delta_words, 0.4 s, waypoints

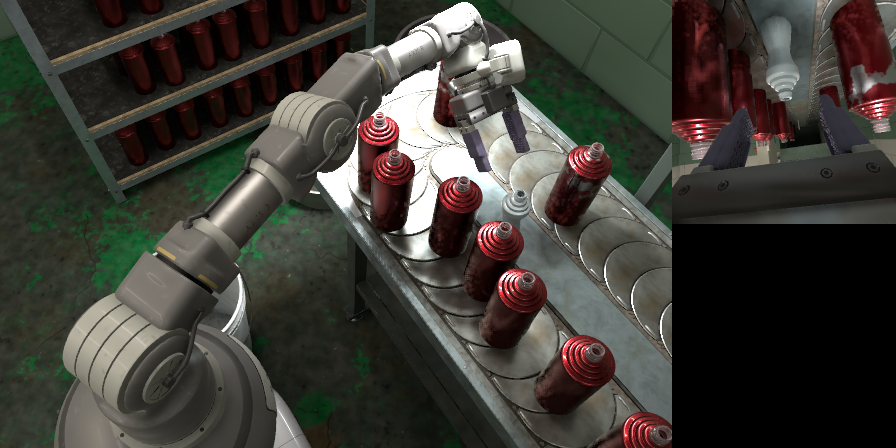R 269 792 644, 38 65 -65, 86 0 50, 72. Camera 1717, -2 84 54, 100 2 0

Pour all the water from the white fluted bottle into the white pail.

R right 5 down 12 near 8
